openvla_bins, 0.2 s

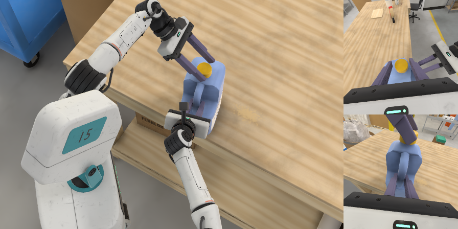R 81 -33 1559, 25 -43 87, 96 25 -15, 24. L 104 -142 1482, 66 58 48, -41 81 -41, 62. Camera 1552, -1 -46 -89

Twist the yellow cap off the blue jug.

128 128 128 128 128 128 28 128 129 127 129 154 177 124
